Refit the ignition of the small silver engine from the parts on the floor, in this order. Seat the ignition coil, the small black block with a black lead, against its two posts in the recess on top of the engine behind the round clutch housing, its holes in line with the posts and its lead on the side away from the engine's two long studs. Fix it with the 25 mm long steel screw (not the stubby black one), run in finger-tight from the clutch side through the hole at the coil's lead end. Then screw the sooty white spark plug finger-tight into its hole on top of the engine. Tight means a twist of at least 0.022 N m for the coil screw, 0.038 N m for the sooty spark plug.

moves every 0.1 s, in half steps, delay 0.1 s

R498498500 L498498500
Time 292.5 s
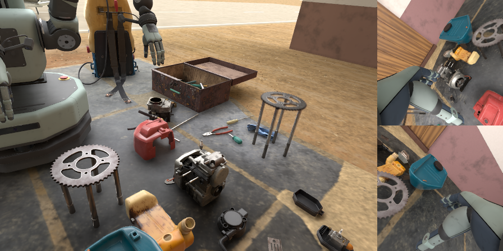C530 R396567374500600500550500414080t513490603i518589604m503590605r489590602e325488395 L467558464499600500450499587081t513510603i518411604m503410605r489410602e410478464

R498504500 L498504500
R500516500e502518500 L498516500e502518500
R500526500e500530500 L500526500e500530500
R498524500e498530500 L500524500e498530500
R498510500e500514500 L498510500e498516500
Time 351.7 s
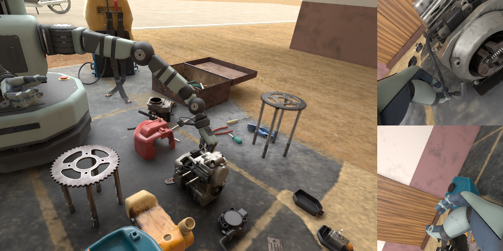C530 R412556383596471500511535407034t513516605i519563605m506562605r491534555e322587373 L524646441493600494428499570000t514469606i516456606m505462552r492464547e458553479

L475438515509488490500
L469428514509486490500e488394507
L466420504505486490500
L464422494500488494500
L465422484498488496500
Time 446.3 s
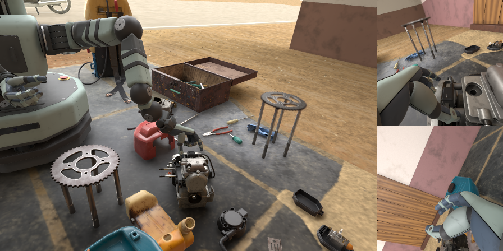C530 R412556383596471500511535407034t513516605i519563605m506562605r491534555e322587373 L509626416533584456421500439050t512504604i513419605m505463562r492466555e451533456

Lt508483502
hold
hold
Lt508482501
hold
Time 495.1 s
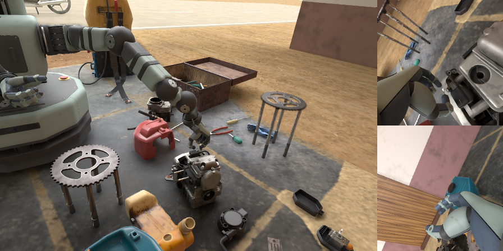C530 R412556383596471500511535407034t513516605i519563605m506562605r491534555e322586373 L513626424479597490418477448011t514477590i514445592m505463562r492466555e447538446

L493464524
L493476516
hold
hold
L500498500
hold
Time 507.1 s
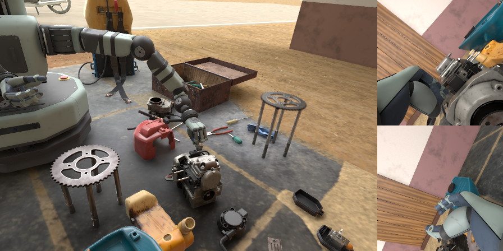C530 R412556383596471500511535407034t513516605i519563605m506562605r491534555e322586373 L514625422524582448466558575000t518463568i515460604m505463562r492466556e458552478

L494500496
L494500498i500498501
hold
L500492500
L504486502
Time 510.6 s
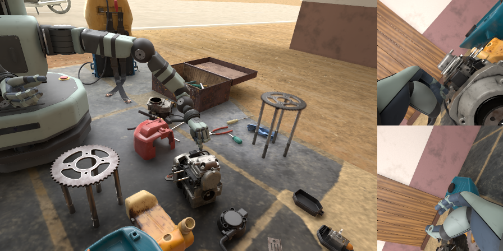C530 R412556383596471500511535407034t513516605i519563605m506562605r491534555e322586373 L517625423524582448466557574000t518463568i514460605m505463562r492466556e458554479

L494500498
L492504498
L492500498
L490496497
L490494493
L488494493
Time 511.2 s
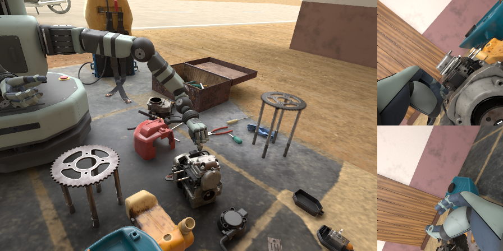C530 R412556383596471500511535407034t513516605i519563605m506562605r491534555e322586373 L516625423525582448465558574000t518463568i514460605m505463562r492466556e458553478

L486496491
R500498502 L488500493
L492502498
L494502496
R498500500 L494502496
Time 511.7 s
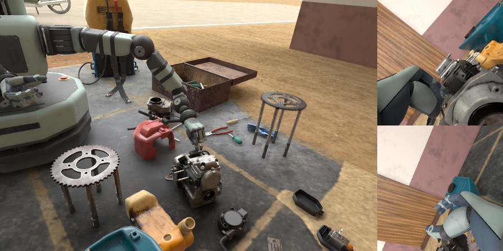C530 R412556383596471500511535407034t513516605i519563605m506562605r491534555e322586373 L513625421524582448466558574000t518463568i514460605m505463562r492466556e458551477

hold
L498494502
L502488504
L512486507
L518490509
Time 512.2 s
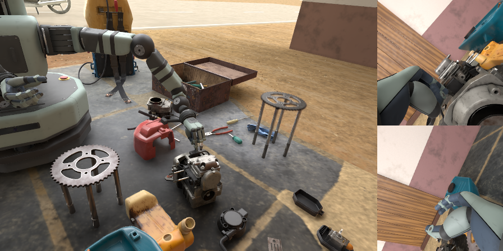C530 R412556383596471500511535407034t513516605i519563605m506562605r491534555e322586373 L513624422524582448466558574000t518463568i514460605m505463562r492466556e458550478

L518500509
L512508507
L506506504
hold
hold
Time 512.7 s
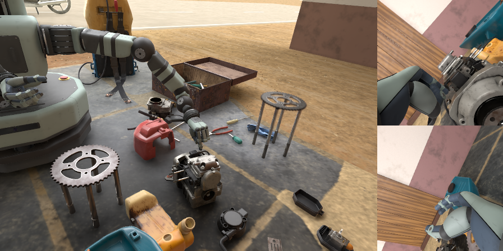C530 R412556383596471500511535407034t513516605i519563605m506562605r491534555e322586373 L517625423524582448466557574000t518463568i514460605m505463562r492466556e458553479

L500498500
hold
hold
L496502498
L492508496
L492504496
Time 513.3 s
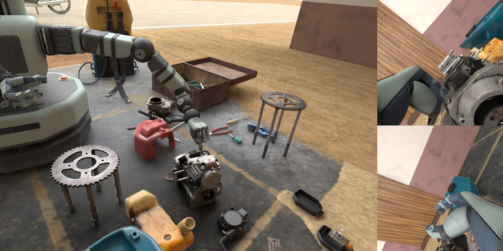C530 R412556383596471500511535407034t513516605i519563605m506562605r491534555e322586373 L517626423524582448466558574000t518463568i514460605m505463562r492466556e458554478

L492496496
L490494495
L488494493
L488494491
R498498502 L487494489
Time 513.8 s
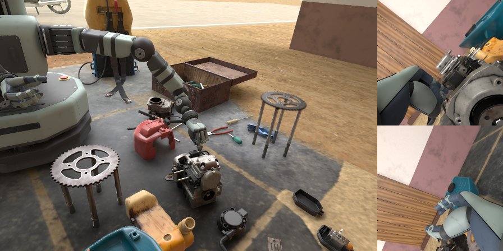C530 R412556383596471500511535407034t513516605i519563605m506562605r491534555e322586373 L516626423525582449465557574000t518463568i514460605m505463562r492466556e458553478

R500498502 L487496489
R500498502 L487498489
L488498491
Li499497501
L492492492
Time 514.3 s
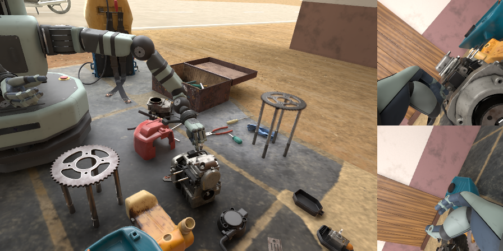C530 R412556383596471500511535407034t513516605i519563605m506562605r491534555e322586373 L514626422525582448465557574000t518463568i515462604m505463562r492466556e458551478

L496484496i499496501
L506482498i499495502
L514488505
R498498500 L516502509i500500501
R498498502 L514508509
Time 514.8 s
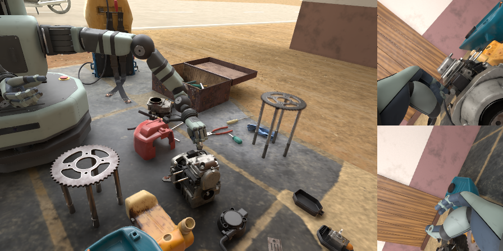C530 R412556383596471500511535407034t513516605i519563605m506562605r491534555e322586373 L516624422524582448466558574000t518463568i514457605m505463562r492466556e458552478

L508506506i500502499
R500500502 L502500502
R498500500 L498496498
hold
R498498500 L496496498i500499500
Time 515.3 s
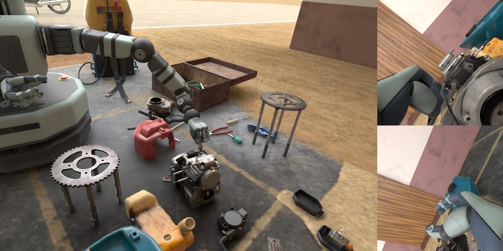C530 R412556383596471500511535407034t513516605i519563605m506562605r491534555e322586373 L517625423524582448466558574000t517463568i515462604m505463562r492466556e458554479

L484494493500494500500
Re500500502 L471490490500488500500i500499500e500458498
L476496493i500499500
L490506497
L494506498i500499500
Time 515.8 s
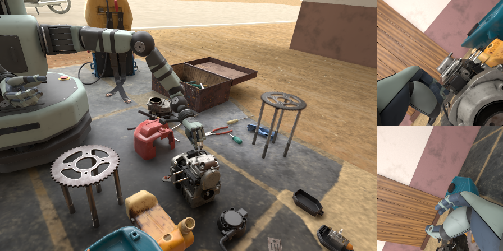C530 R412556383596471500511535407034t513516605i519563605m506562605r491534555e322586373 L513625422527582449462558572000t517463568i515462604m505463562r492466556e458548478

L492504496
L490504495
L490504495
L490504495i500499501
L492504496i499498501
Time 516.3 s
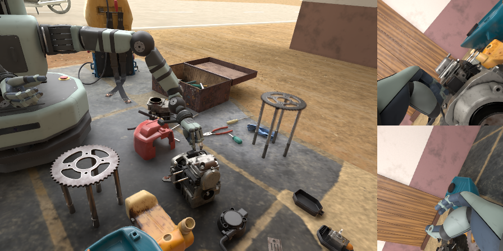C530 R412556383596471500511535407034t513516605i519563605m506562605r491534555e322586373 L511625421527582449462558572000t517463568i515462604m505463562r492466556e458548478

L496498498i499497501
L500492500i499496501
L506488502
L510486505
L512492507
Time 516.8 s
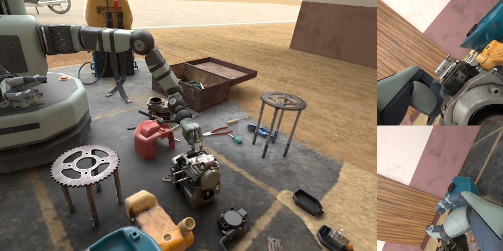C530 R412556383596471500511535407034t513516605i519563605m506562605r491534555e322586373 L511624421527582449462557572000t518463568i514460604m505463562r492466556e458546478

L512496509i500498501
L508498506
Li500499500
Li500501500
hold
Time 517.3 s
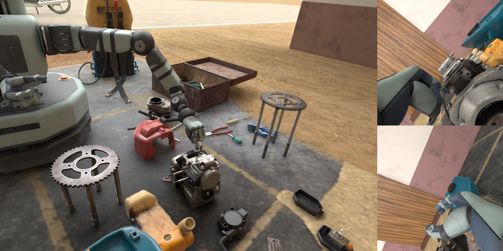C530 R412556383596471500511535407034t513516605i519563605m506562605r491534555e322586373 L513624422527582449462557572000t518463568i515459605m505463562r492466556e458547479

hold
L498500500
L494502498
L494504496
L496508498
L496506498
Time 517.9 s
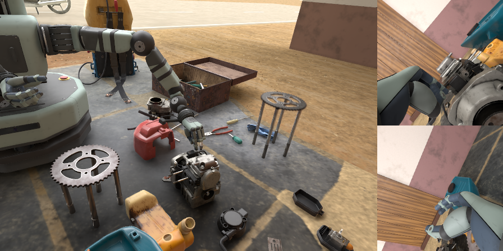C530 R412556383596471500511535407034t513516605i519563605m506562605r491534555e322586373 L513625422527582449462558572000t518463568i515460605m505463562r492466556e458548478

L492504498
L490504495
L492504496
L492504496
L492504496
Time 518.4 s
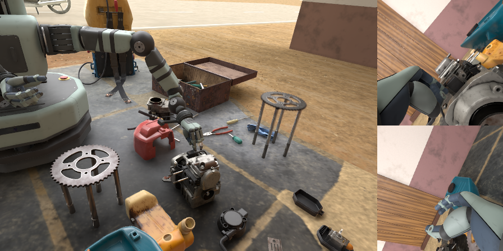C530 R412556383596471500511535407034t513516605i519563605m506562605r491534555e322586373 L511625421527582449462558572000t518463568i514459605m505463562r492466556e458548478

L496498500i500502499
L500492502
L504488502
L508486504i500499500
L512490507i500500501
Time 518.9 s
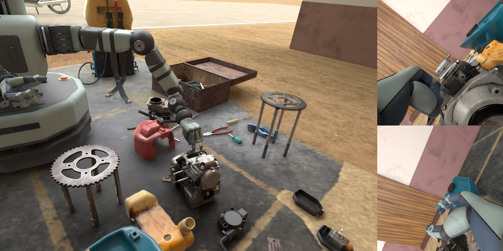C530 R412556383596471500511535407034t513516605i519563605m506562605r491534555e322586373 L511624421527582449462557572000t518463568i515461604m505463562r492466556e458546478

L512496509
L508500506
hold
hold
hold
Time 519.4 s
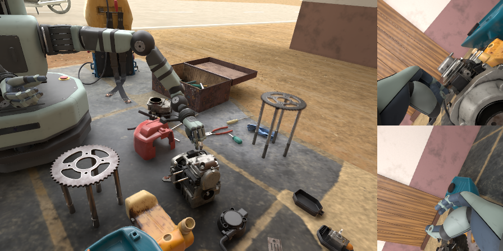C530 R412556383596471500511535407034t513516605i519563605m506562605r491534555e322586373 L513624422527582449462557572000t518463568i515460604m505463562r492466556e458547479

L496498498
L494502496
L496506498
L496508500
L494506498i500498501
L492506496
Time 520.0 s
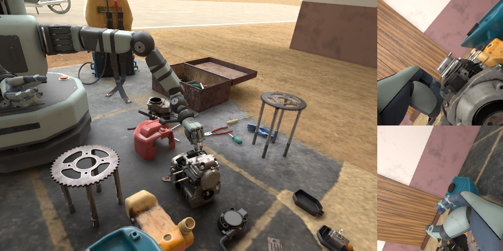C530 R412556383596471500511535407034t513516605i519563605m506562605r491534555e322586373 L513625422527582449462558572000t518463568i515460604m505463562r492466556e458548478

L492506496i500499500
L492504496i500501500
L490504493
L490504495i499500500
L496498498i500502499
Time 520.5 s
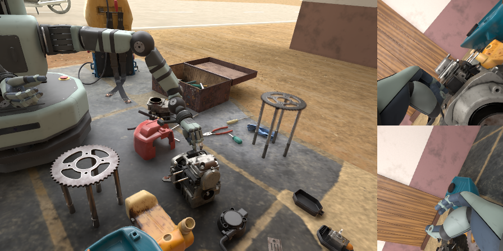C530 R412556383596471500511535407034t513516605i519563605m506562605r491534555e322586373 L511625421527582449462558572000t518463568i514458605m505463562r492466556e458548477

L500492500i500503499
L504488502
L508486504i500501500
L512490507i500501500
L514496509i500499500
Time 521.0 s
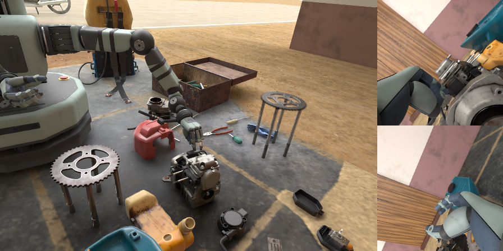C530 R412556383596471500511535407034t513516605i519563605m506562605r491534555e322586373 L512623421527582449462558572000t518463568i514460605m505463562r492466556e458546478

hold
L502498502i500499500
hold
hold
L496498500
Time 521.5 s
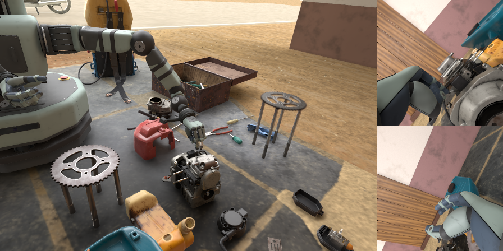C530 R412556383596471500511535407034t513516605i519563605m506562605r491534555e322586373 L514624422527582449462557572000t518463568i515460604m505463562r492466556e458547478

L494502498
L496506496
L496508498
L494506498i499497501
L492506496
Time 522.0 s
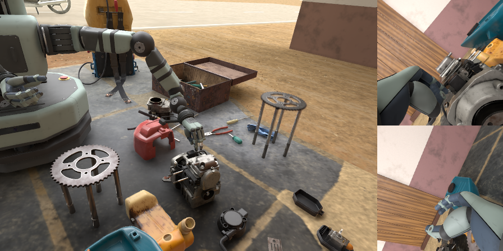C530 R412556383596471500511535407034t513516605i519563605m506562605r491534555e322586373 L513625422527582449462558572000t518463568i514459605m505463562r492466556e458548478

L492506496
L492504496i500498501
L490504495
L490502493i500501500
L494498496i500503499
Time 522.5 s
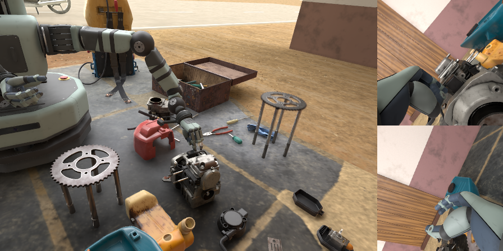C530 R412556383596471500511535407034t513516605i519563605m506562605r491534555e322586373 L511625421527582449462558572000t518463568i514457606m505463562r492466556e458547477

L500492498i501505498
L504488502i501505498
L508486504i501504499
L512490507
L512496509i500499500
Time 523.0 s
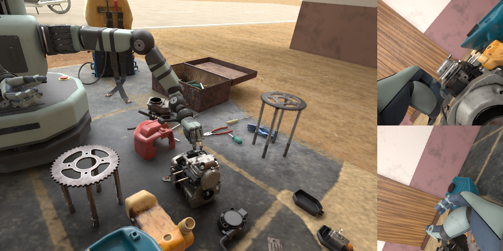C530 R412556383596471500511535407034t513516605i519563605m506562605r491534555e322586373 L512623421527582449462557572000t518463568i515462604m505463562r492466556e458546478

L508500506i499498501
hold
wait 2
L498498498
L496502498
L494506498
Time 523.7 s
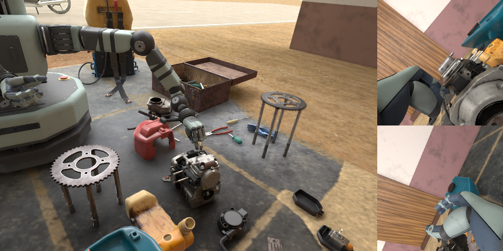C530 R412556383596471500511535407034t513516605i519563605m506562605r491534555e322586373 L513624422527582449462557572000t518463568i514460605m505463562r492466556e458547478

L494508498
L494506498
L492506496
L492504496
L490504493
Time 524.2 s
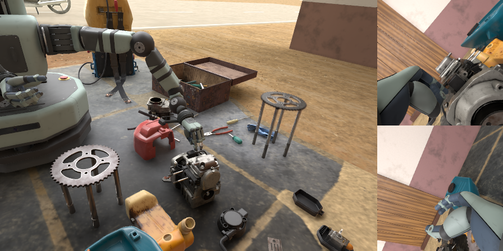C530 R412556383596471500511535407034t513516605i519563605m506562605r491534555e322586373 L512625422527581449462558572000t518463568i514460605m505463562r492466556e458548478

L490504493
L492504496
L496498498
L500492500
L504488502
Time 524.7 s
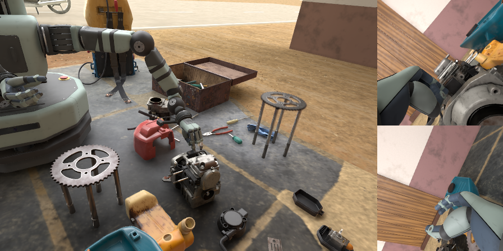C530 R412556383596471500511535407034t513516605i519563605m506562605r491534555e322586373 L511625421527582449462558572000t518463568i514459605m505463562r492466556e458547477

L508486504
L512490507
L514496509
hold
L502498502
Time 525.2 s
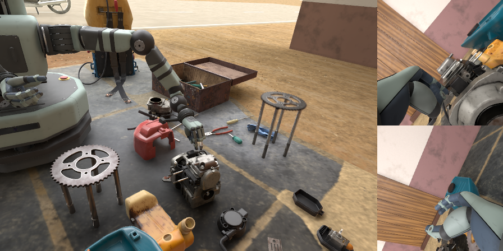C530 R412556383596471500511535407034t513516605i519563605m506562605r491534555e322586373 L513624422527582449462557572000t518463568i514460605m505463562r492466556e458547478

hold
hold
L498500500
L494502498
L494506498
L496508498
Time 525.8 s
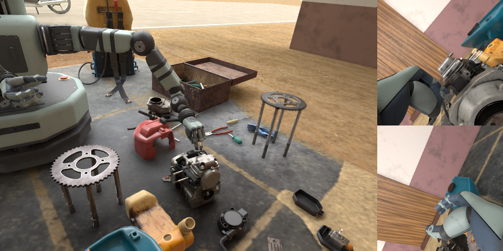C530 R412556383596471500511535407034t513516605i519563605m506562605r491534555e322586373 L513624422527582449462557572000t518463568i514460605m505463562r492466556e458548478

L496506498
L492506496
L490506495
L490504495
L490504493
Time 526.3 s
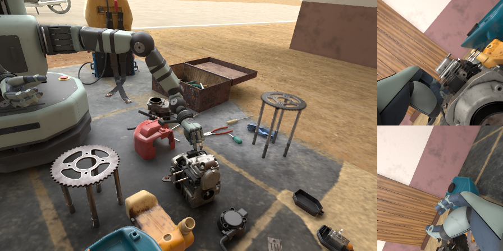C530 R412556383596471500511535407034t513516605i519563605m506562605r491534555e322586373 L512625421527581449462558572000t518463568i514459605m505463562r492466556e458548478

L492504494
L496498498
L500492500i500502499
L504488502
L508486504i500502499
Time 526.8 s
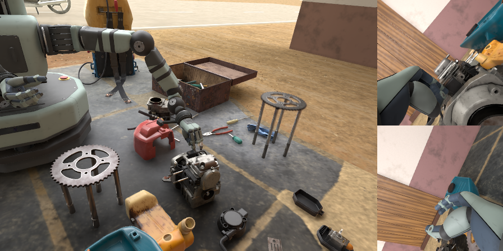C530 R412556383596471500511535407034t513516605i519563605m506562605r491534555e322586373 L511625421527582449462557572000t518463568i514460604m505463562r492466556e458547477

L512490509i500501500
L514496509
Li500499500
L502498502
hold
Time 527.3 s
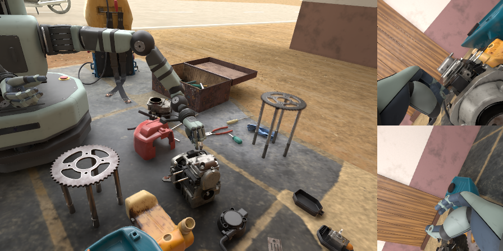C530 R412556383596471500511535407034t513516605i519563605m506562605r491534555e322586373 L514624422527582449462557572000t518463567i515461604m505463562r492466556e458547478

hold
L498500500
L496502498
L496506498
L496508498
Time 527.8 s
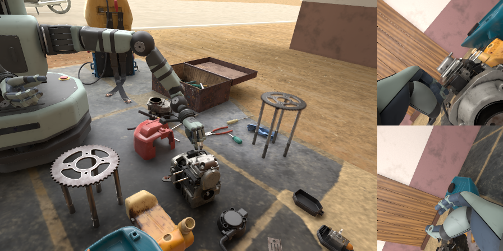C530 R412556383596471500511535407034t513516605i519563605m506562605r491534555e322586373 L513624422527582449462557572000t517463568i515462604m505463562r492466556e458548478

L494506498
L492504496
L490504493
L490504493
L490504495i499496501
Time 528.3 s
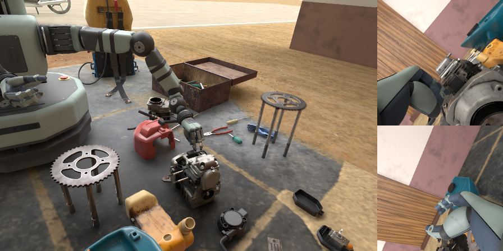C530 R412556383596471500511535407034t513516605i519563605m506562605r491534555e322586373 L512625421527582449462558572000t517463568i515462604m505463562r492466556e458548478

L492504496
L496500496i499497501
L500492500
L504488502
L508486504
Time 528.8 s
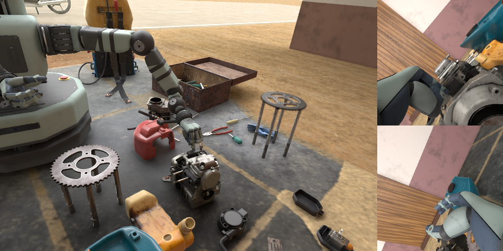C530 R412556383596471500511535407034t513516605i519563605m506562605r491534555e322586373 L511624421527582449462557572000t518463568i514460605m505463562r492466556e458547477

L512490507i500499500
L514496509
hold
L502498502
Li500499500
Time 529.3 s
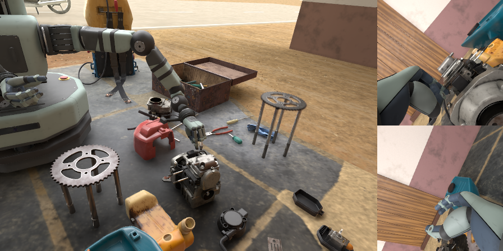C530 R412556383596471500511535407034t513516605i519563605m506562605r491534555e322586373 L514623422527582449462557572000t517463568i515462604m505463562r492466556e458547478

hold
Li500499500
L498500498i500499500
L494502498
L494506498i499497501
L496508498
L496506498i500499501
L492504496i500498501
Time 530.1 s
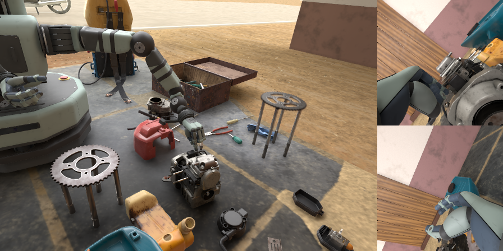C530 R412556383596471500511535407034t513516605i519563605m506562605r491534555e322586373 L513625422527582449462558572000t517463568i515461604m505463562r492466556e458548478

L490506493
L490506493
L490504493
L492504494
L496498498
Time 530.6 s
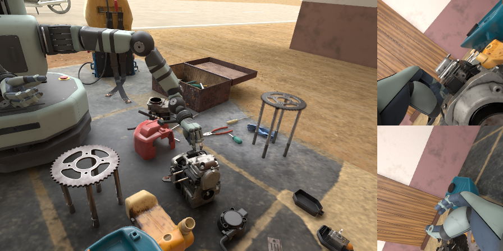C530 R412556383596471500511535407034t513516605i519563605m506562605r491534555e322586373 L511625421527582449462558572000t518463568i515460605m505463562r492466556e458548477

L500492500i499499500
L504488502
L508486504
L512490507
L514496507i500499501
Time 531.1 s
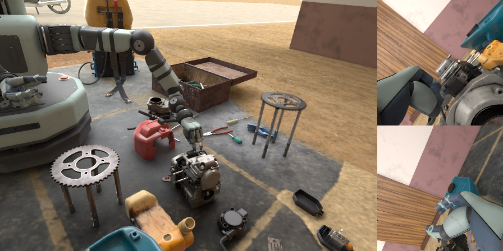C530 R412556383596471500511535407034t513516605i519563605m506562605r491534555e322586373 L512623421527582449462557572000t518463567i515461604m505463562r492466556e458546478

L508498506
hold
hold
L500498500
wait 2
L496500498
